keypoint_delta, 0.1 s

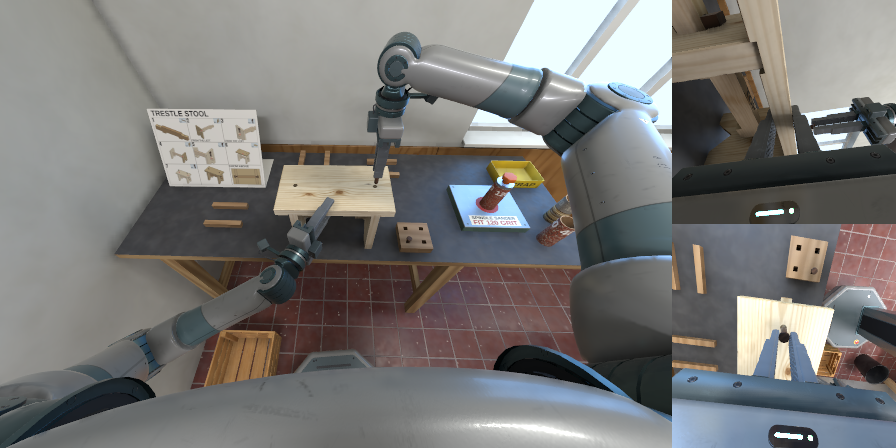R 117 417 485, 0 100 0, -3 0 -100, 18. L -20 494 419, 45 0 89, 0 -100 -1, 26. Base. Head -4 54. Camera 701, 0 81 58, 100 0 0

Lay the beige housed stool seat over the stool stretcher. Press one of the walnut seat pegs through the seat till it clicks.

R500500500499500483500500518 L500501500500521500500469500 B500500500
